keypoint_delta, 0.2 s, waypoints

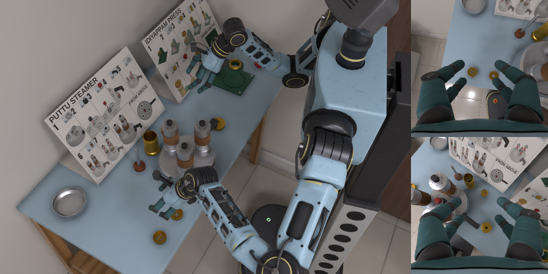R -36 969 1001, -56 83 -6, -10 1 99, 59, tips 19 -38 131, 19 38 131, -19 37 131, -19 -38 131. L -126 1062 595, -52 83 20, 36 0 93, 50, tips 19 33 131, 19 -33 131, -19 -33 131, -19 33 131. Base. Camera 2022, 0 79 62, 100 0 0

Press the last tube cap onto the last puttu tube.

R495533553494501505505501515t500500500i500500500m500500500r500499500 L500500500502501504498500496t500500500i500500500m500500500r500500500 B500500500
